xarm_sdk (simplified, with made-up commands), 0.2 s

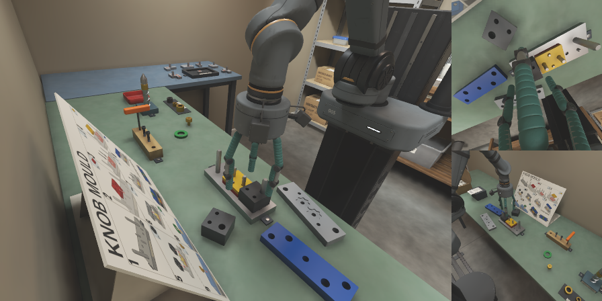R 529 31 918, 0 0 -100, 26 -97 0, 86. Base. Camera 833 315 1266, -52 -66 -55, -81 58 7
arm.set_servo_cartesian([529.4, 30.7, 918.4, -179.9, 0.3, 15.1])
arm.set_gripper_position(571)
base.move(0.0, 0.0, 0.0)

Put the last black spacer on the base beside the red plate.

arm.set_servo_cartesian([549.5, 33.7, 920.1, -179.9, 0.3, 24.8])
